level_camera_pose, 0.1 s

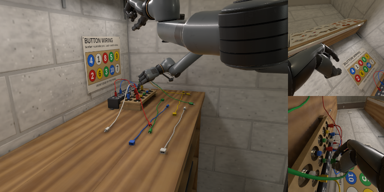R -30 267 1252, -73 62 29, -51 -20 -84, 4, tips 14 32 123, 25 60 125, 6 45 63, -14 43 57. L -40 -64 818, -45 58 68, 32 82 -48, 12, tips 16 -27 124, 25 -66 125, 6 -44 75, -13 -40 67. Base. Camera 1226, -1 27 96, 100 2 0
R493567563427562529449480416004t500500500i500500500m500500500r500500500 L490484454455558568532582452012t500500500i500500500m500500500r500500500 B500500500

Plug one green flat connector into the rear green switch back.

R493567563427562529449480416000t503510498i499490497 Lm500500501
